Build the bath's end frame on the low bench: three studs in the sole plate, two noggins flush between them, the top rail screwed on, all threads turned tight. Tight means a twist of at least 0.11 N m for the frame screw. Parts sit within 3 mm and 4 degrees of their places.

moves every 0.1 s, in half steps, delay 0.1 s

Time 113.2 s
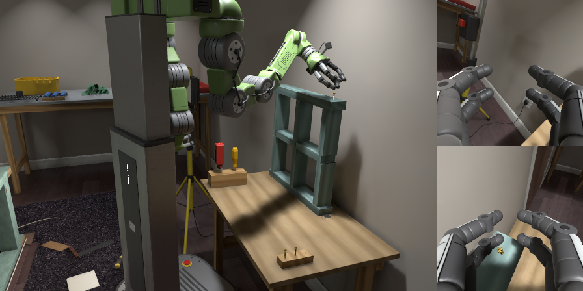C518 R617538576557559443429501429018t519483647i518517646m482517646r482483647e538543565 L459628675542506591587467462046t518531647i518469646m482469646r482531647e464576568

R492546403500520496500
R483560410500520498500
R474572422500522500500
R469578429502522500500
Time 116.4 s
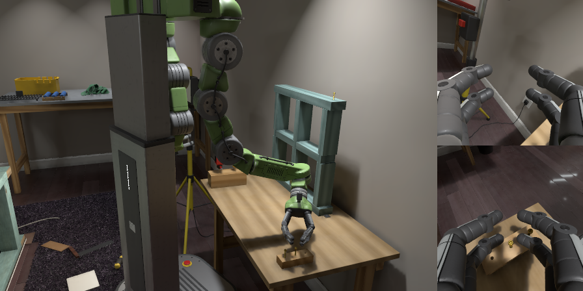C518 R569657495484560422402500520018t519483647i518517646m482517646r482483647e510589528 L459628675542506591587467462046t518531647i518469646m482469646r482531647e464576567

R498530500
R498536500
R500530500
R500516502
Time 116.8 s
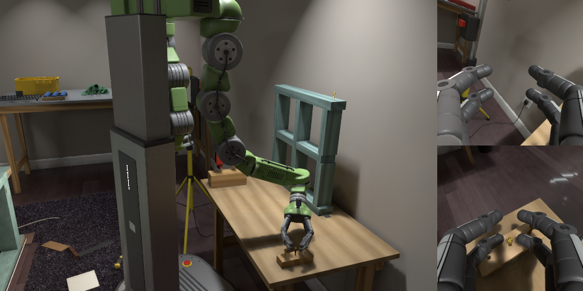C518 R569664495484560422402500520018t519483647i518517646m482517646r482483647e513589529 L459628675542506591587467462046t518531647i518469646m482469646r482531647e464576567

R498504502
hold
hold
hold
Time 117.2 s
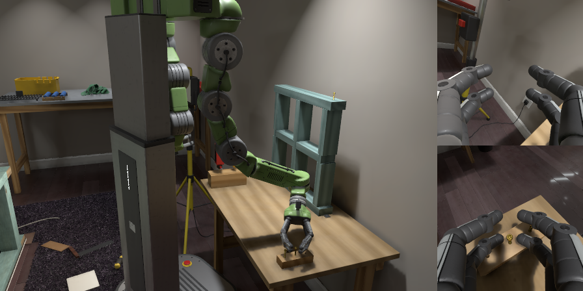C518 R569665495484560422402500520018t519483647i518517646m482517646r482483647e514589529 L459628675542506591587467462046t518531647i518469646m482469646r482531647e464576567

Rt500505500i500496500m500496500r500505500
hold
Rt500505500i500495500m500496500r500505500
Rt500505500i500495500m500495500r500505500
Rt500505500i500495500r500505500
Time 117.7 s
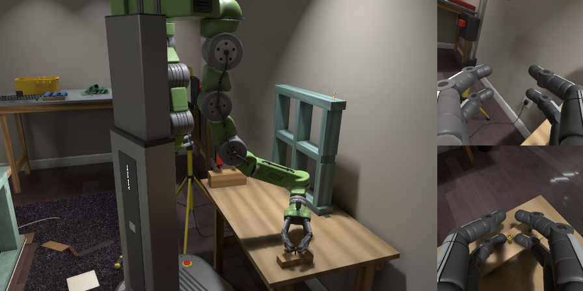C518 R569665495484560422402500520008t519489647i518513646m482513646r482488647e513589529 L459628675542506591587467462046t518531647i518469646m482469646r482531647e464576567

Rt500505500i500495500m500495500r500505500
Rt500505500i500495500m500495500r500506500
Ri500495500m500495500
Rt500502499i500498499m500497499r500504498
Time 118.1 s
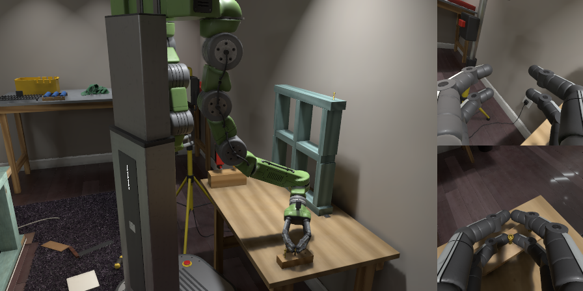C518 R569665495484560422402500520000t519494647i518508647m482509647r482492648e513589529 L459628675542506591587467462046t518531647i518469646m482469646r482531647e464576567

hold
Rr500503498
hold
hold
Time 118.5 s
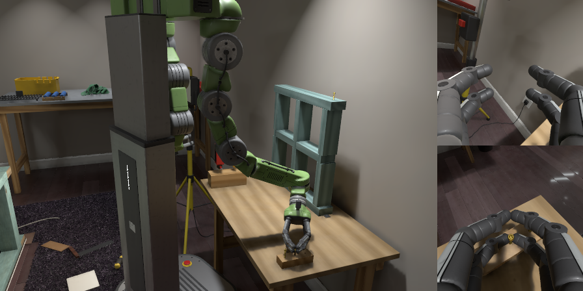C518 R569665495484560422402500520000t519495647i518508647m482509647r482492647e513589529 L459628675542506591587467462046t518531647i518469646m482469646r482531647e464576567

R500476500
R500452500
R506432506500496498500
R515418513498492498500
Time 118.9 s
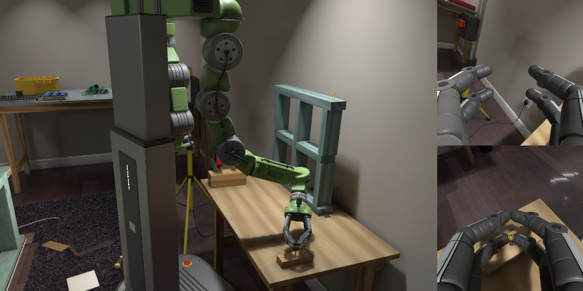C518 R569660495484561422402500520000t519495647i518508647m482509647r482492647e511589529 L459628675542506591587467462046t518531647i518469646m482469646r482531647e464576567

R530412526496486496500
R543410538496480494500
R549412546497478492500
R548412548495478492500
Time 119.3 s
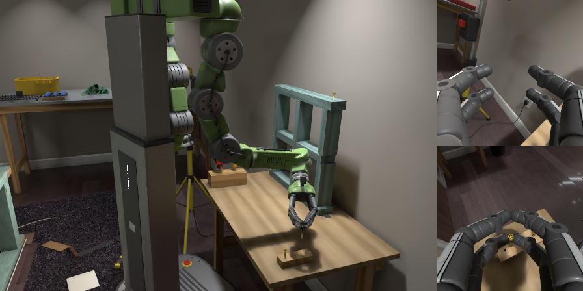C518 R576642500495560420401504510000t519495647i518508647m482509647r482492647e508587528 L459628675542506591587467462046t518531647i518469646m482469646r482531647e464576567

R546410550494478494500
R544410550496478496500
R542410547496480496500
R540408547496480496500
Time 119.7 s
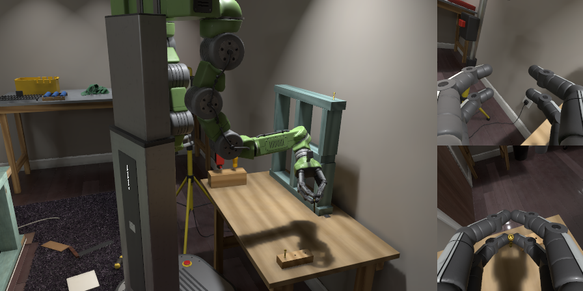C518 R586623511511558419401509493000t519495647i518508647m482509647r482492647e510584529 L459628675542506591587467462046t518531647i518469646m482469646r482531647e464576567

R538408549496480496500
R536408549496482496500
R534408547496482498500
R534406547496482498500
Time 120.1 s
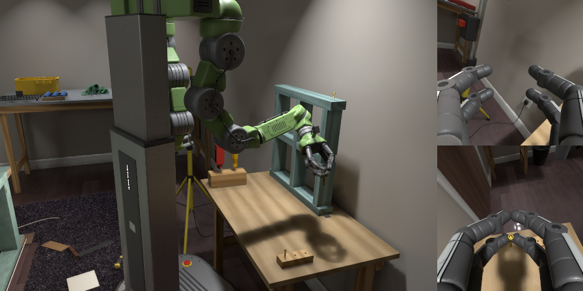C518 R597600523526555421404512476000t519495647i518508647m482509647r482492647e516578534 L459628675542506591587467462046t518531647i518469646m482469646r482531647e464576567

R532406549496482496500
R532406551496480496500
R530410551496482498500
R532410553494482498500
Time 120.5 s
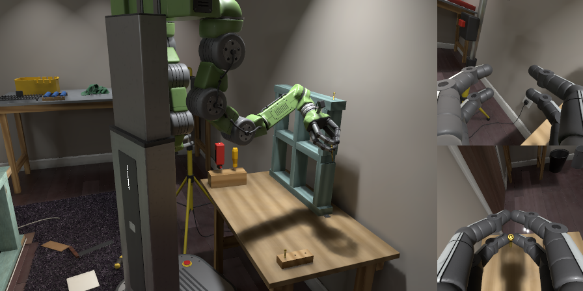C518 R604583532537553424408513464000t519495647i518508647m482509647r482492647e521574538 L459628675542506591587467462046t518531647i518469646m482469646r482531647e464576567

R534410557496482498500
R534412557496482498500
R533416559496484498500
R533418563496484498500
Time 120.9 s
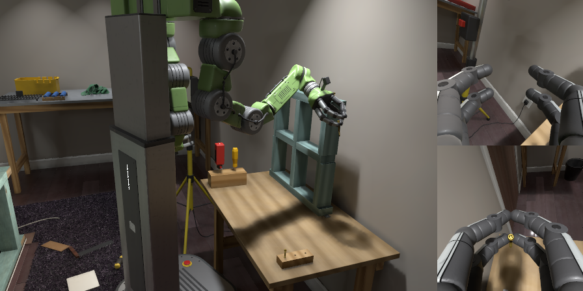C518 R611563544547550427413512452000t519495647i518508647m482509647r482492647e528566546 L459628675542506591587467462046t518531647i518469646m482469646r482531647e464576567

R533420569496482498500
R530422573496480500500
R526428578498482500500
R521434584498482500500
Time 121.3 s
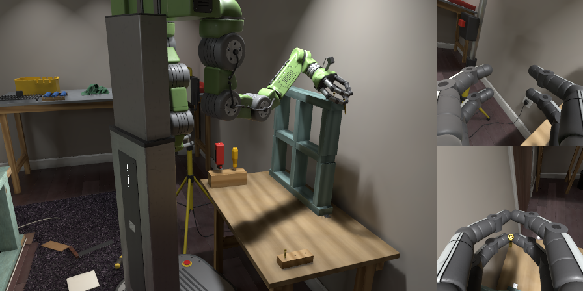C518 R619546559556547432420511441000t519495647i518508647m482509647r482492647e536557557 L459628675542506591587467462046t518531647i518469646m482469646r482531647e464576567

R515444591498480500500
R506454597498480502500
R498462602498480502500
R492468606500480504500
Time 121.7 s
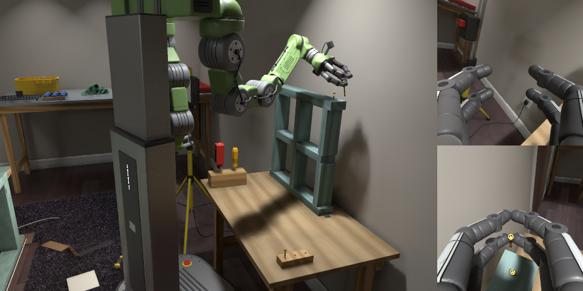C518 R624534579564547439428509431000t519495647i518508647m482509647r482492647e541546568 L459628675542506591587467462046t518531647i518469646m482469646r482531647e464576567

R482476607502482506500
R472480604502484506500
R464484601501484508500
R456484599503486510500
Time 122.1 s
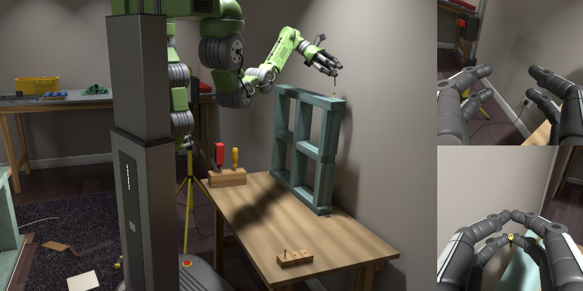C518 R621528602569549447437506423000t519495647i518508647m482509647r482492647e540536580 L459628675542506591587467462046t518531647i518469646m482469646r482531647e464576567

R446486596503488512500
R439492589503488512500
R438504577503488512500
R443518562503490510500
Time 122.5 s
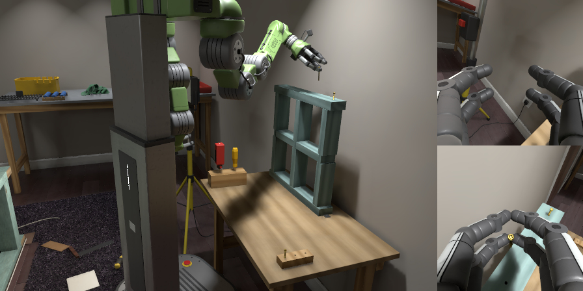C518 R610526624569556454444502417000t519495647i518508647m482509647r482492647e536524590 L459628675542506591587467462046t518531647i518469646m482469646r482531647e464576567

R465530533504496506500
R487534509
R500522498
hold
